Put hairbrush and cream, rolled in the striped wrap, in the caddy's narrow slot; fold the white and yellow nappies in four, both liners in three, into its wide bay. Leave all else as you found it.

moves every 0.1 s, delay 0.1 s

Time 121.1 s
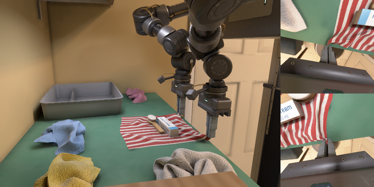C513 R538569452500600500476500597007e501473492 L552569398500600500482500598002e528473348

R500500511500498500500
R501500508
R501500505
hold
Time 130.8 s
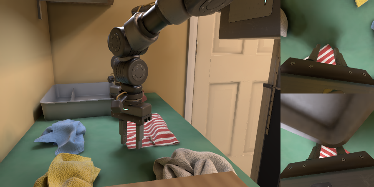C513 R479571451500600500557500582042e500470498 L490571387500600500418500557045e526470350

R500501500
hold
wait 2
R501501500 L500501500
R501502500 L500502500
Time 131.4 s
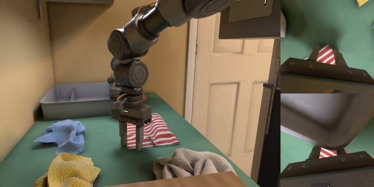C513 R479572451500600500557500582042e500470498 L490572387500600500418500557045e526471350

R500503500 L500504501
R500503500 L500504501
R500504500 L500504500
R500505500
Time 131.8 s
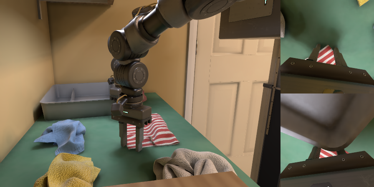C513 R479573451500600500557500582042e500471498 L490573387499600500417499556045e526471351

R500504500500500500503
R500504500500500500496 L500503500500500499493
hold
hold
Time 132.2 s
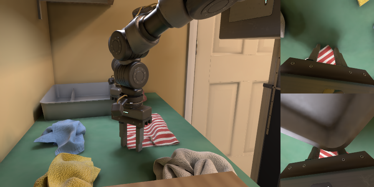C513 R479573451499600499557501582045e500471498 L490573387499600500417499556045e526471350

R499503500
L501504499
hold
R500504501501500499497
R500504501501500499509 L501503499
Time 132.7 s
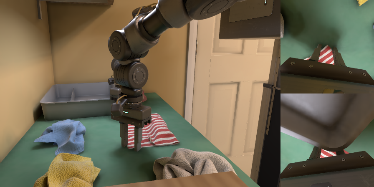C513 R478573451499600499557502582036e500471498 L489573387499600501417499556038e526471350

R501504502501500499496 L501503499499500500494
hold
R500503501 L501504499
L501504499499500499497
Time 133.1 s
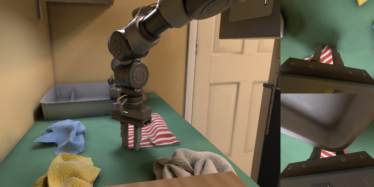C513 R478573451499600499557501582032e500471498 L489573388498600501417498556032e526471350

R501504502
L502504498
R501504502501500500494 L502503498500500498496
hold
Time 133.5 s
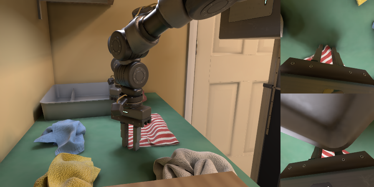C513 R478573451499600499557501582032e500471498 L489573388498600500417498556030e526472350

R501503503501500499497 L502504498499500499500
L502504498499500499497
R501504503502500499495 L502504498499500499493
hold
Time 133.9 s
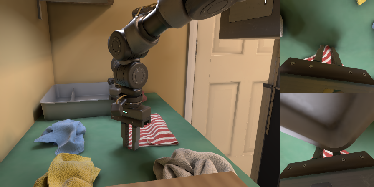C513 R478573450499600498557502582020e500471498 L489573388499600501417498556020e526472350

R501504503502500500493 L503504497499500499493
hold
R501504504501500499495 L502504497499500499495
R501504504501500499500 L502504498
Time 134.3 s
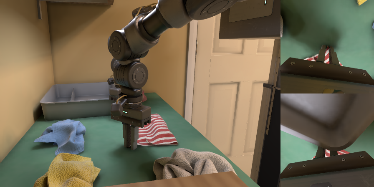C513 R478573450499600499557502582009e500471498 L489573388499600501417498556009e527472350

R502504504501500499497 L502504498499500499497
hold
hold
hold
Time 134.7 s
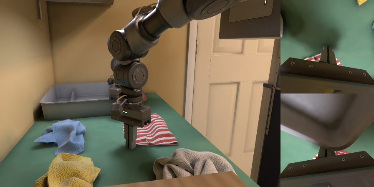C513 R478573450500600498557502582004e500471498 L489573388499600501417498556002e527472350

hold
R501505505 L502503498
hold
R501504505 L502504498
R501504505502500500500
hold
hold
hold
hold
R501505505
hold
R501504505
hold
hold
hold
hold
R501505505
hold
R501504505
hold
hold
hold
hold
R501505505
hold
R501504505
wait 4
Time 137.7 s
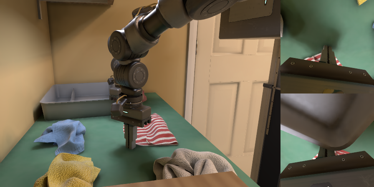C513 R478573450499600498557502582004e500471498 L489573388499600501417498556003e526472350

R501505505
hold
R501504505
hold
hold
hold
hold
R501505505
hold
R501504505
hold
hold
hold
R501505505
hold
R501504505
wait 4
R501503505 L502502498
R501502505 L502501498
R501501505 L501500497
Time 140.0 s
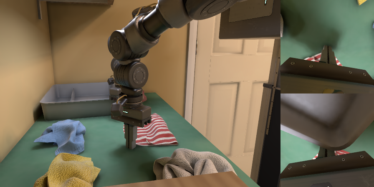C513 R478573450499600498557502582003e500471498 L489573388499600501417498556002e526471350

L501500497
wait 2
R501500502 L501499498
R501499501 L501498499498500499500
R502498499502500499500 L501497501
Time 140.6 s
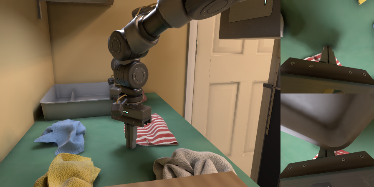C513 R479573450500600499557501582003e500471498 L490573388499600501417499556002e526471350

R503497498 L502497502
R503497497502500500500 L502497502498500500500
R502497497 L501497502
R501498498501500500500
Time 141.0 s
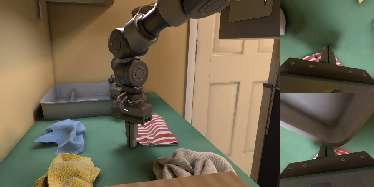C513 R480572449500600501557499582003e500470496 L490572389500600499418501557002e526470352

hold
hold
hold
R501496500 L502496501
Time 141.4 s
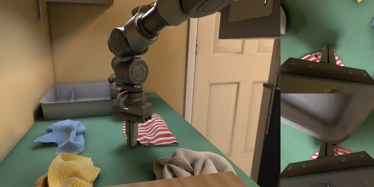C513 R480571449500600501557499582003e500470495 L490571389500600499418501557002e526470352

R503492500 L504492501
R504486500499500500500 L505486501501500500500
R506482500 L507482502
R507480500 L508480502501500500500
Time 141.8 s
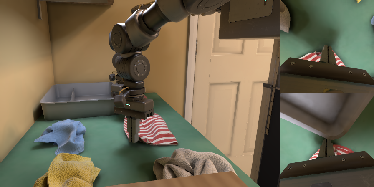C513 R481568449500600501557499582003e500468497 L492568389500600499418500557002e526469350

R509481501499500501500 L510481502
R511483502499500502500 L512484502500500502500
R514484502499500504500 L514485503500500504500
R516486503499500504500 L516486503500500504500
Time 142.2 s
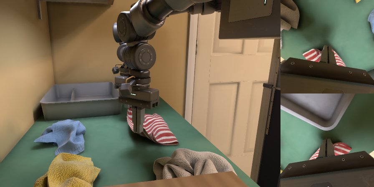C513 R485560450497600499557502582003e499463503 L496560390497600500418498557002e526464344

R516486503499499504500 L516486503499500504500
R516487503499500504500 L516487503499500504500
R516488503499500504500 L516488503499500505500
R517491503500500505500 L517490503499500505500
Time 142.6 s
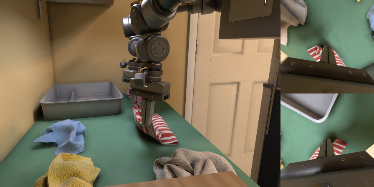C513 R491555450492600498556506582003e498461506 L502555391492600499418494557002e527462342

R518493503500500505500 L519493503499500504500e500494498
R520495503499500505500 L520495503499500504500e498489502
R520497504499500504500e500496501 L520497504499500505500e496487504
R521498504499500504500e499492496 L520497504499500505500e497492505
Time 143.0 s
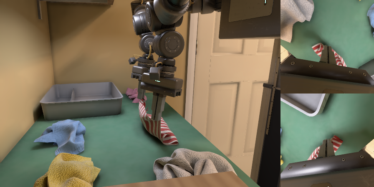C513 R498553452485599497556511582003e498460508 L509553393486599497418490557002e527459340

R520499504499500504500e498489491 L520499504499500504500e498497505
R520500503499500505500 L520501503499500504500e497500506
R519504503500500505500 L519504504499500504500e495498511
R519506504500500505500 L519506504499500505500e495499516
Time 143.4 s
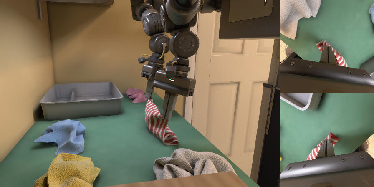C513 R506553453478598496555516582003e498458505 L518553394479598496419485557002e526457344

R518509504499500504500 L518508504499500505500e495502516
R518510504499500504500e501506486 L518509503499500505500e496508515
R518510503499500504500e500501479 L518509503499500504500e498511516
R515507502500500504500e501500479 L515508502500500503500e498510514
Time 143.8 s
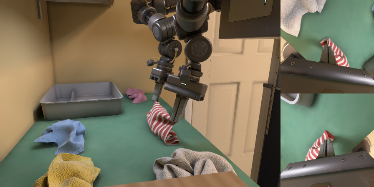C513 R512556455473596495554519582003e498460502 L524556396473596495420481557002e524458348

R511505501500500503500e500503486 L511506502500501503500
R506503501 L506503501
hold
hold
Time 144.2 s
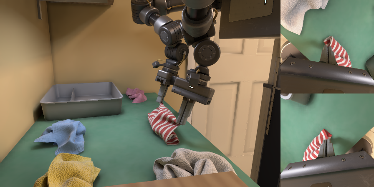C513 R516558455470595495553521582003e499461496 L527558396470595495421478558002e524461353

L500500500
hold
hold
R503502501499500501500 L503502501
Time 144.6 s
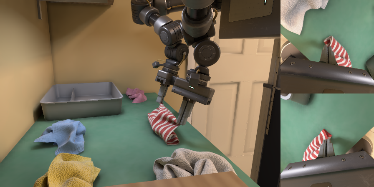C513 R516558455470595495553521582003e499461496 L527558396470595495421478558002e524461353

R506504501499500502500 L505505501499499501500e497500512
R510507502500500502500 L509508501499499502500e496499521
R511508502500500503500 L511509501499500503500e497502524
R513510503499500503500e504507480 L512510501499500504500
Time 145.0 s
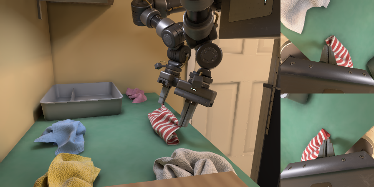C513 R519560456467594494553523582003e499464492 L530560397468594494421477557002e523461359

R513511502499500504500e504504472 L512511501
R510512502e506507476 L511512502499499503500
R508514501500500503500e506513482 L509514501499500503500
R506515502500500503500 L506515502499500503500
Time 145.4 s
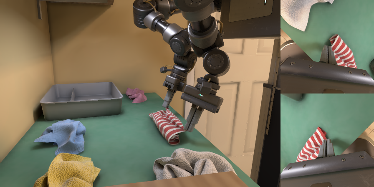C513 R523565456463593493552526581003e501467484 L534565397464593493422474557002e523467366

R504515502 L503515501499500502500
R502514501 L502514500
R500510500500500501500 L500510499500500501500
R499505500 L500505499
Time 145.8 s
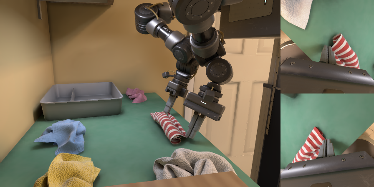C513 R524570457462592493551528581003e503472483 L535570397462592492423473558002e524472368

L500502499
hold
hold
hold
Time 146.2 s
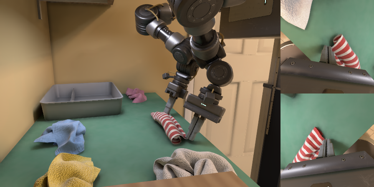C513 R524570457461592493551528581003e503473483 L535571397461592492423473557002e524473367

hold
R501500500500500500507 L501500500500500500508
R502500500500500500515 L501499500500500500516
R502500500 L502499501
L502499501
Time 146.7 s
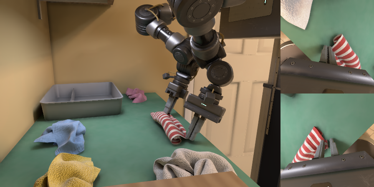C513 R524570457461592493551528581018e503473483 L535571397461592492423473557010e524473367

R501499500
hold
hold
R500500500
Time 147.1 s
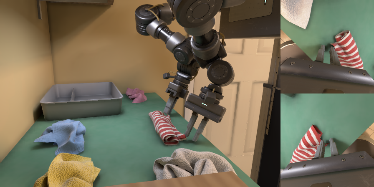C513 R525570457461592493551528581018e503473482 L536570397461592492423473557018e524473368

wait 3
R502498503 L502498498
R504496506 L504496497
R506492508 L507494495e497494505
R506489509500501499510e499488491 L508492494500500500503e496491508
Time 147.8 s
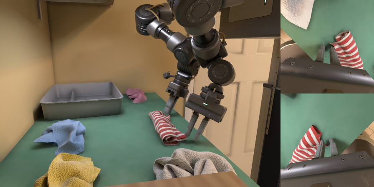C513 R525570458461592493551528581018e503473482 L536570397462592492423473557018e524473368

R504486505500504495500e495479500 L508489492500500498503e497488500
R501483499500508491520 L507486490501500495500e498483485
R498481493499511488500 L505483487501500492503
R497479490499512487511 L503480486502500489507
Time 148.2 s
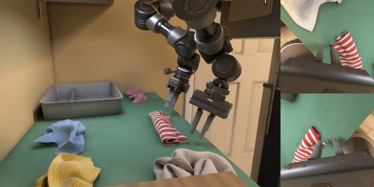C513 R527564460466594494556525579038e502466482 L539566394464593493422474557021e523469368

R497479488499512486500 L502478486502500488500
R497479486499513486510 L502477486503500487504
R496484483499514489500 L503478485503500488500
R495490479499516492511 L503480483503500489505
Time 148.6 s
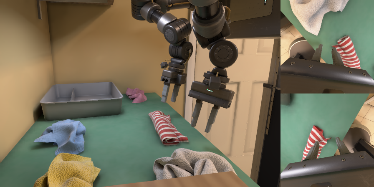C513 R525556455484599498574513566059e498454492 L540557388480598496419486557032e525455345

R494495475499517494500 L504485480502500492500
R493496473499518495510 L504489476501500493505
R492497473499517496500 L504492474501500494500
R493497474500517495511 L505492473501500495506
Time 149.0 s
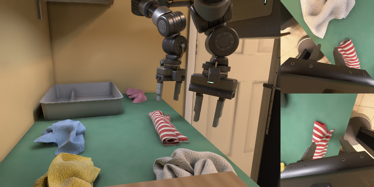C513 R523554447491600499586508550080e499453489 L542551381490599498418493557042e529450334

R493497474500517495500 L505492474501500495500e520489466
R493497474500517495505 L505492475501500495500e519489469
R494498478499515497500 L504494479501500495500e518492474
R496499484499511498500 L503495484e515498479
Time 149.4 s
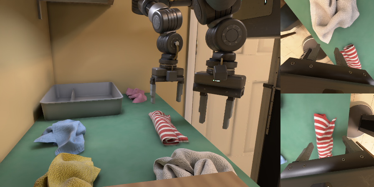C513 R520552436498600501596502529096e499453484 L543548371497600500418498557048e537446320

R498499492500506499500 L502497491
R499499497500502499500 L501498497500500499503
L500500500
R500500500
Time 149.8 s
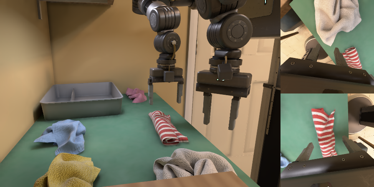C513 R519552432500600500598500518096e500454481 L544547366500600500418500557051e541446314

hold
hold
hold
R499500496500501500500
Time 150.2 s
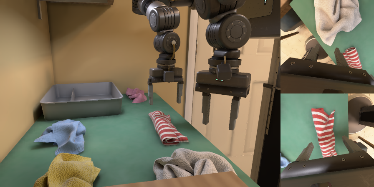C513 R519552432500600500598500519096e500454481 L544547367500600500418500557051e541446314

R497500491500503500500
R494500484500505500500e503497487
R493500480500506501500
R493500481500505501500
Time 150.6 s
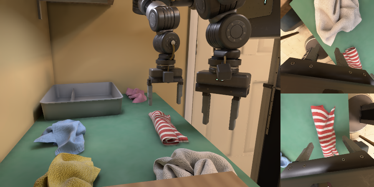C513 R518552429501600500599499515096e501454479 L544547367500600500418500557051e541446314

R496500486500504500500
R498500493
hold
hold
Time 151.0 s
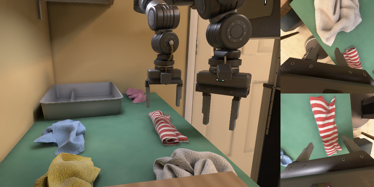C513 R516552423500600500600500509096e502454474 L544547366500600500418500557051e541446314

hold
hold
hold
R500503500 L500499500
R500508500e500508500 Le500500500
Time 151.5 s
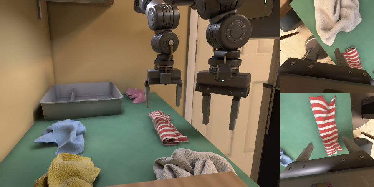C513 R516552423500600500600500510096e502454474 L544547366500600500418500557051e541446314

R500513500e500513500 Le501501500
R500516500e500517501 Le502502499
R499518500e500518501 Le502501500
R500520501e500520500 Le502501500
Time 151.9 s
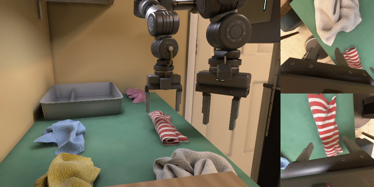C513 R516558423500600500600500510096e502460474 L544547367500600500418500557051e542446314

R500522501e500521500 Le503502499
R500521500e500521500 Le504502499
R500520500e500521500 Le504502500
R500518500e500519500 Le504502500
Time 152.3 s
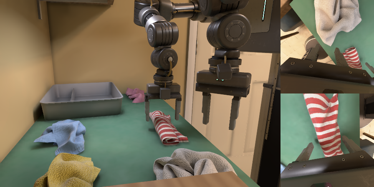C513 R516567423500600500600500510096e502468474 L544547366500600500418500557051e543447314

R500514500e500515500 Le504502500
R500511500e500511500 L500501500e503502500
R500506500e500507500 Le502502501
hold
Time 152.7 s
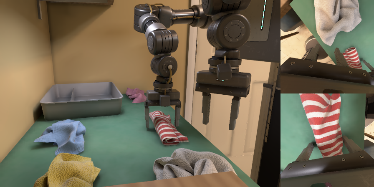C513 R516571423500600500600500510096e502472474 L544547366500600500418500557051e544447314

hold
hold
hold
R500501500500500500497
R500502500
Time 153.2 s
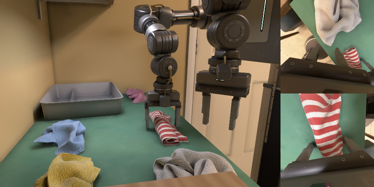C513 R516571423500600500600500510096e502473474 L544547366500600500418500557051e545448314

R499502500
R499502500500500500497
hold
R500501500500500501497
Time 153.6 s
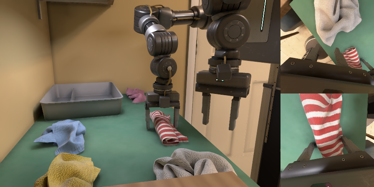C513 R516572423500600500600500510090e502473474 L544547366500600500418500557051e545448314

R500500500
R500500500500500500497
hold
R500500500500500500497
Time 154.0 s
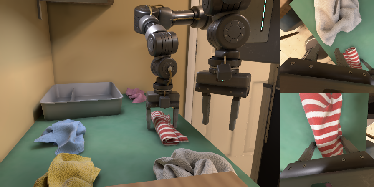C513 R516572423500600500600500510084e502474474 L544547366500600500418500557051e545448314

hold
R500500500500500500497
hold
R500500500500500500497
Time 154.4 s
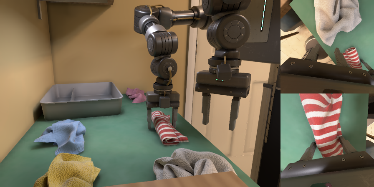C513 R516572423500600500600500510078e502474474 L544547366500600500418500557051e545448314

hold
R501500501500500500497
hold
R500500500500500500497
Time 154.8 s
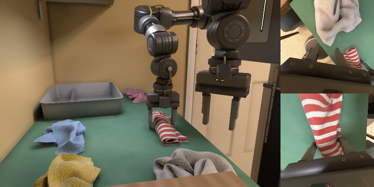C513 R516572423500600500600500510072e502474474 L544547366500600500418500557051e545448314

hold
R500500500500500500497
hold
R500499500500500500497
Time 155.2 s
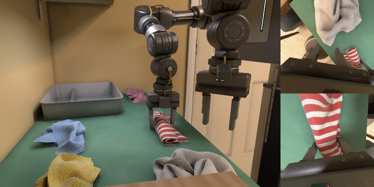C513 R516572423500600500600500510066e502474474 L544547366500600500418500557051e545448314

hold
R500500500500500500497
hold
R500500500500500500497
